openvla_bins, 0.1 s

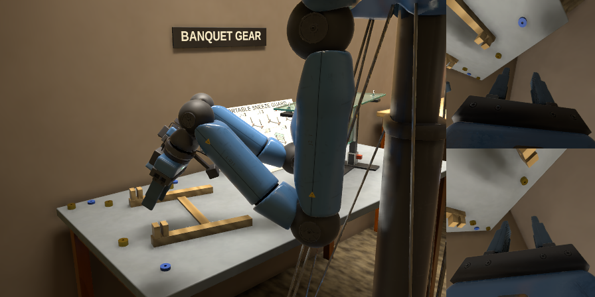R -201 51 1152, -62 78 -7, 6 -5 -100, 44. L -158 115 924, -46 80 38, -28 27 -92, 44. Base. Camera 532, -2 -97 -25

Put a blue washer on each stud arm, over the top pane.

124 130 147 133 133 127 120 130 133 130 128 129 128 120 128 128 128
